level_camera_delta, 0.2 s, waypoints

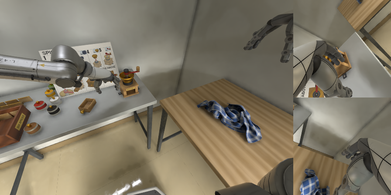R 416 138 388, 0 100 -1, -18 0 98, 104, tips 9 -10 133, 25 112 135, 7 113 135, -11 113 131. L -205 358 452, -11 97 22, -87 1 -49, 71, tips 11 -7 134, 26 -95 136, 6 -95 136, -11 -44 71. Base. Camera 491, 0 68 74, 100 0 0

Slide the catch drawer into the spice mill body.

R500500500500500500500t500500500i500500500r500500500 L394535477512548504501t500500500i500500500m500500500r500500499 B500500500
